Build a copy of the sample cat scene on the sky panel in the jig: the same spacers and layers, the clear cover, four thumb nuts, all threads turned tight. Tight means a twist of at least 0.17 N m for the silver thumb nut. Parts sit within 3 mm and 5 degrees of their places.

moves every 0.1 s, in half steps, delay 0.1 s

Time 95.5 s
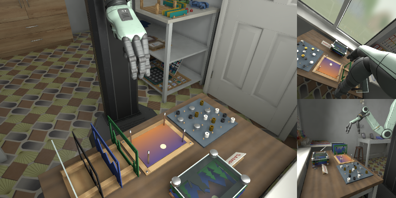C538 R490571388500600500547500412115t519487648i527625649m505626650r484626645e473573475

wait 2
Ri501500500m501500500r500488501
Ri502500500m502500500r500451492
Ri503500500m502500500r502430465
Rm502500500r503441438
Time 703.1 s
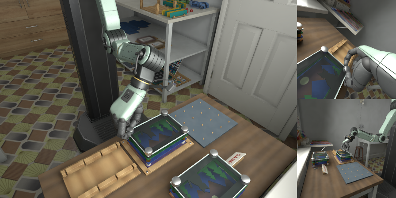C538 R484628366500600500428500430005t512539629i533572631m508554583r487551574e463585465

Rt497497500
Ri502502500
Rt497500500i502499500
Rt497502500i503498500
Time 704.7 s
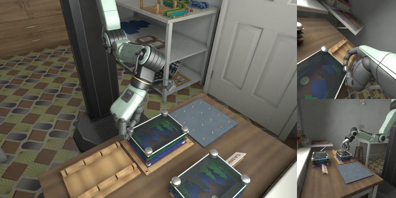C538 R484628366500600500428500430003t510540629i535570631m508554583r487551574e463585465

hold
Rt503505498
Rt500501499i500499499
Rt497498499i502503499
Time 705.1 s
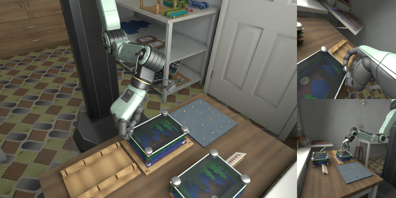C538 R484628366500600500428500430003t510540629i535570631m508554583r487551574e463585465

Rt498496500i503504500
Rt502496500i499505500
Rt508496500i493505500
Rt512497500i489505500
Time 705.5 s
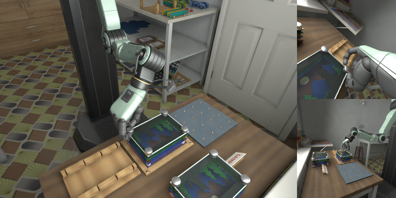C538 R484628367500600501428500430008t509537629i537574631m508554583r487551574e463585465

Rt511497500i489503500
Rt499500500i500501500m500500501
Rt502498500i497502500m500499505r500498504
Rt502498500r500498505
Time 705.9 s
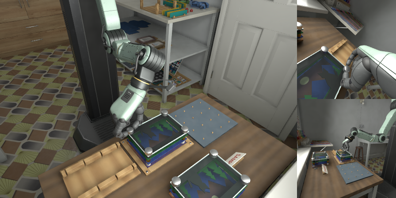C538 R484628366500600501428500430014t520534629i526579631m508554584r487551574e463585465

Rt504500500i496500500m500499505r500498504
R500502500r500499502
hold
hold
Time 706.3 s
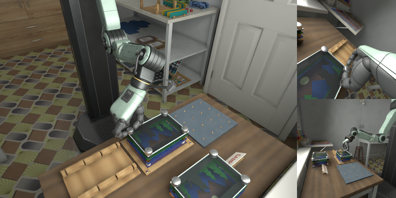C538 R484628366500600501428500430014t522533629i523580631m508553590r487548579e463585465

hold
Rt500503500i500496500
Rt500504500i500495500
Ri500495500
Rt500499499i500499499
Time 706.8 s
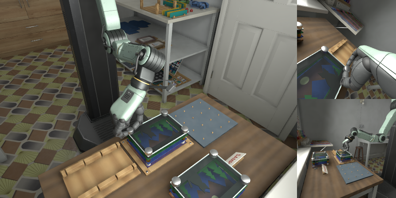C538 R484628366500600501428500430010t522536629i523577631m508553590r487548580e463585465

Rt501503498i501496497m500500497r500500498
Rt501506497i502493496m500499496r500500496
Rt501508497i502492496
Ri501492497m500500496r500500496
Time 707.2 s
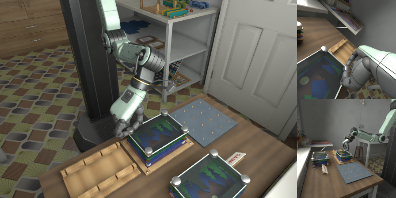C538 R484628366500600501428500430008t523536628i524575630m508552587r487548577e463585465

Rt501508497m500500496r500500497
Rm500500496r500500497
Ri501492497m500500496r500501497
hold
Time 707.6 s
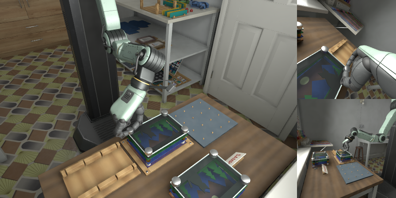C538 R484628366500600500428500430008t523537628i524575630m508552582r487548573e463585465

Rm500500496r500501497
hold
Rm500501497r500501497
hold
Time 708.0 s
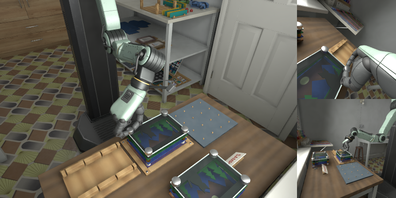C538 R484628366500600500428500430008t523537628i524575630m508552578r487550569e463585465

hold
Rm500501499r500502499
hold
hold
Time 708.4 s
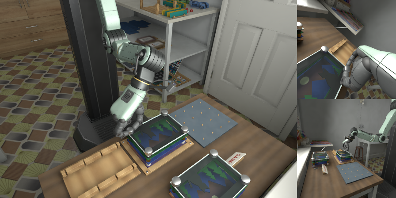C538 R484628366500600500428500430008t523537628i524575630m508554576r487551567e463585465

Rt501505498i501496498m500499502r500499502
Rt500498500i500504500m500499503r500498503
Rt499497500i502505500m500499504r500498503
Rt494498500i506503500m500500503r500499503
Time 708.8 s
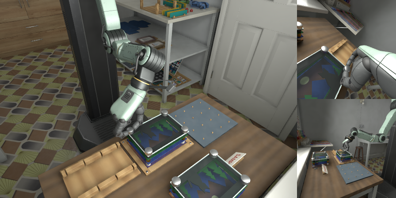C538 R484628367500600500428500430010t523536628i524578630m508553578r487550569e463585465

Rt489501500i511499500m500500503
Rt486504500i512495500r500500502
Rt490505500i508494500m500500502r500500502
Rt498507499i502493499
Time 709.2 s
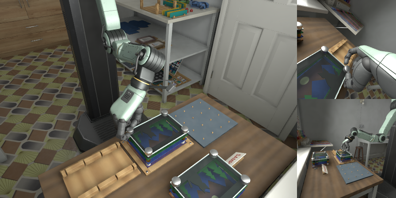C538 R484628366500600501428500430009t510537628i537576630m508553582r487550572e463585465

Rt505510498i496490497
Rt508511497i493489496m500500501r500500501
Rt509508498
Ri495493496m500500501
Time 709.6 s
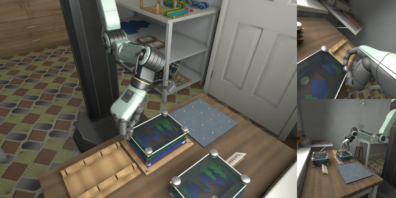C538 R484628367500600500428500430001t509542628i535570630m508553583r487550574e463585465

Rt509507497i495493496
Rt509508496i494493496m500500501
Rt510508495i494493495r500500501
Rt510509495i495492495
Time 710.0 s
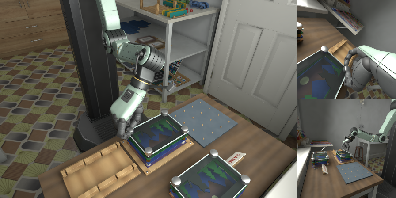C538 R484628366500600500428500430005t514539629i531573631m508553584r487550574e463585465

Rt509510495i496492495
Rt508510495i497491495
Ri498491496
Rt502499499i498501499
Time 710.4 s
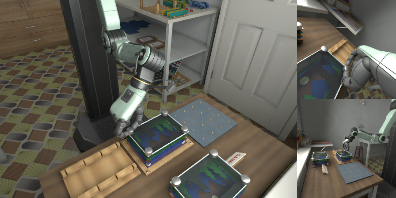C538 R484628367500600500428500430008t522537629i525575631m508553584r487550575e463585465

Rt501498500i499504500
Rt500498500i500505500
Rt497499499i504503500
Rt491500500i509500500
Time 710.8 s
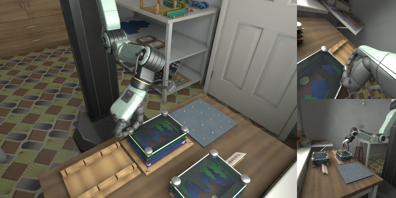C538 R484628366500600500428500430012t522535628i524579630m508553584r487550575e463585465

Rt487502500i512496500
Rt488504500i511494500
Rt494506499i504493499
Rt502509499i497491498
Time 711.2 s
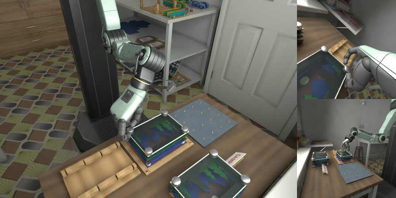C538 R484628366500600501428500430007t508537628i538575630m508553584r487550575e463585465

Rt507512497i493489496
Rt509509498
hold
Rt509507497i495493496
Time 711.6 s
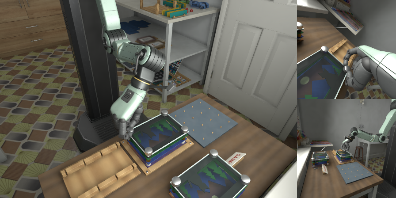C538 R484628367500600500428500430001t510541629i535571630m508553584r487550575e463585465

Rt509507496
Rt510507496i494493496
Rt510508495i494493495
Rt510509495i494493495
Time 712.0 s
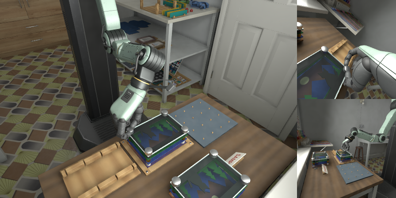C538 R484628366500600500428500430005t515538629i531573631m508553584r487550575e463585465

Rt509510495i496492495
Rt507510495
Rt502500500i498501500
Rt501498500i498503500
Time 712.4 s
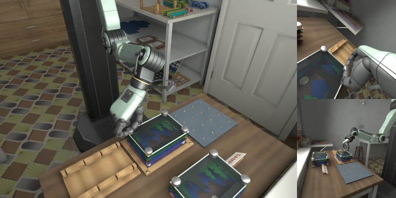C538 R484628367500600500428500430008t522537628i525575630m508553584r487550575e463585466

Rt501497500i499505500
Rt499498499i502503500
Rt493500500i507501500
Rt488502500i512497500
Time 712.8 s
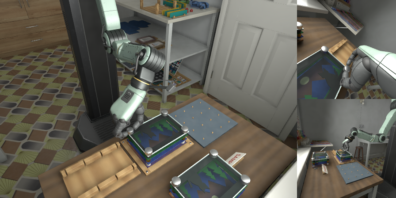C538 R484628366500600500428500430013t522534628i525580631m508553584r487550575e463585465

Rt487504500i512495500
Rt492505499i507494499
Rt499508499i500492498
Rt506511498i495490497
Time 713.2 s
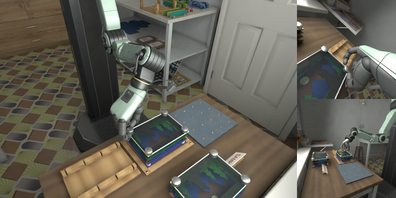C538 R484628366500600501428500430005t508539628i538574630m508553584r487550575e463585465

Rt508511497i494489496
Rt508508498i495493497
Rt509507497
Ri494493496
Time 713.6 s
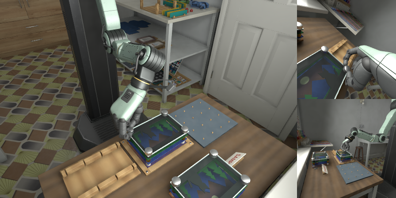C538 R484628367500600500428500430001t510541629i535570630m508553584r487550575e463585465

Rt509507496i494493496
Rt510508496i494493496
Rt510509495i495493495
Rt509510495i495492495
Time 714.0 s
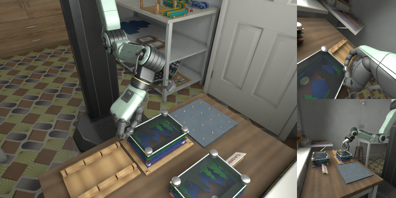C538 R484628366500600500428500430006t516538629i530573631m508553584r487550575e463585465

Rt508510495
Ri498491496
Rt502499499i499502500
Rt501498499i500505500
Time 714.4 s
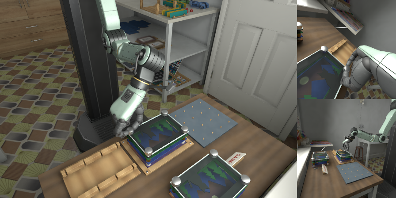C538 R484628367500600500428500430008t523537628i524575630m508553584r487550575e463585465

Rt499498500i501505500
Rt495499500i505502500
Rt490501500i510499500
Rt486503500i512495500
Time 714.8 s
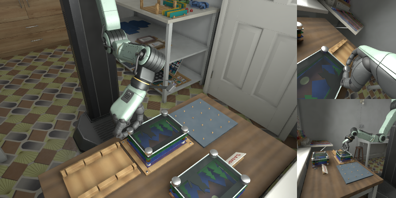C538 R484628366500600500428500430012t520535628i527580630m508553584r487550575e463585465

Rt489504500i509494500
Rt496506499i503493499
Rt504509498i497491497
Rt508512497i494489496
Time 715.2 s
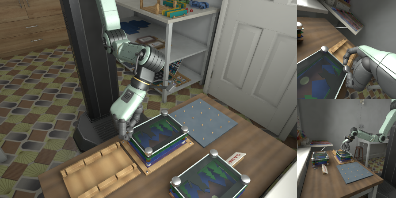C538 R484628366500600501428500430003t508540628i537572630m508553584r487550575e463585465

Rt509508498
Ri495493497
Rt509507497
Rt509507497i494494496
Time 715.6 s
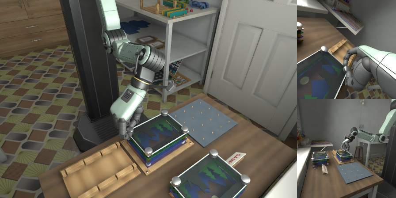C538 R484628367500600500428500430002t511541629i535571630m508553584r487550575e463585465

Rt510508496i494494495
Rt510508495i494493495
Rt510509495i495492495
Rt509510495i496492495
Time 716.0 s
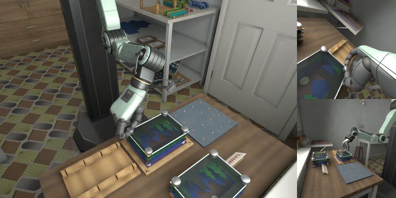C538 R484628367500600500428500430006t517538629i529574631m508553584r487550575e463585465

Ri497491496
Rt502499500i497501500
Rt501498500i499504500
Rt501497500i500505500
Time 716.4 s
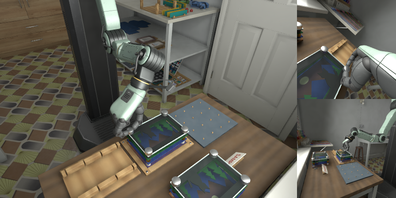C538 R484628367500600500428500430009t522536629i524576631m508553584r487550575e463585466

Rt498498499i503503499
Rt492500500i508500500
Rt487502500i512496500
Rt487504500i512494500
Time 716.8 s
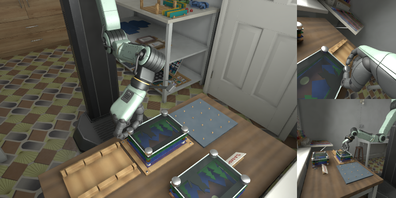C538 R484628366500600500428500430012t517535628i530579630m508553584r487550575e463585465

Rt493505499i506494499
Rt501508499i499492498
Rt507511498i494490497
Rt508511497i494490496
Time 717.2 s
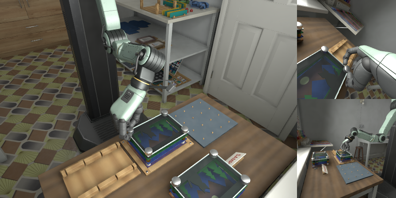C538 R484628367500600501428500430002t509541628i537571629m508553584r487550575e463585465

Rt508508498i495493497
Rt509507497i495493496
Rt509507497i494493496
Rt510507496i494493496
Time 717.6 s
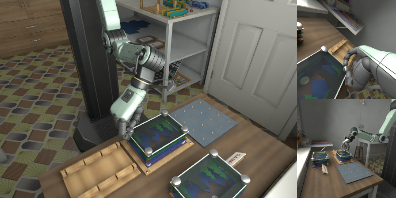C538 R484628367500600500428500430002t512540629i535571630m508553584r487550575e463585465

Rt510508495i494493495
Rt510509495i494492495
Rt509510495i495492495
Rt508510495
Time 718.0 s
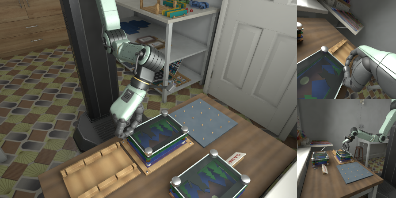C538 R484628366500600500428500430007t518538629i527575631m508553584r487550575e463585465

Ri499491496
Rt502498500i499502500
Rt501497500i499505500
Rt499497500i501505500
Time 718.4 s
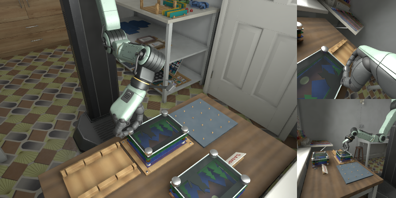C538 R484628367500600500428500430009t522536628i524576631m508553584r487550575e463585465

Rt494499500i506502500
Rt489501500i511498500
Rt487504500i513495500
Rt491505500i509494500
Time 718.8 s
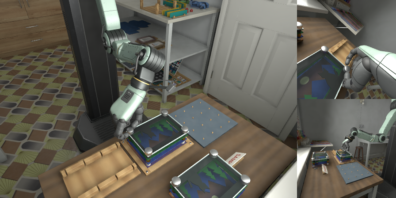C538 R484628366500600501428500430012t514535628i532579631m508553584r487550575e463585465

Rt498507499i502493498
Rt505510498i496490497
Rt508511497i493489496
Rt509508498
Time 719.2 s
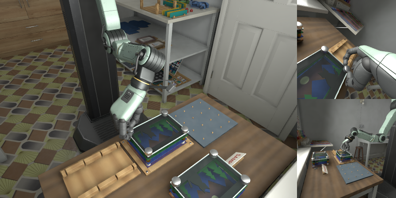C538 R484628367500600501428500430001t509541628i536570629m508553584r487550575e463585465

Ri495493496
Rt509507497i495493496
Rt509507496i494493495
Rt510508495i494493495
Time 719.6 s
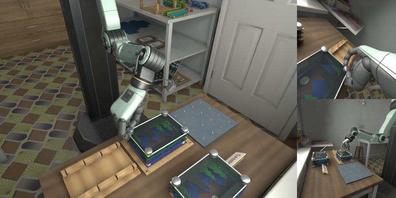C538 R484628366500600500428500430003t512540629i534572631m508553584r487550575e463585465

Rt510508495i494493495
Rt510509495i495492495
Rt510509496
Ri498491496
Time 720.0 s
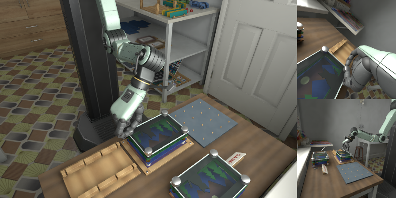C538 R484628366500600500429500430006t518538628i526575631m508553584r487550575e463585465

Rt504498500i498501499
Rt503497500i499504499
Rt502497500i500505500
Rt498498500i504503500
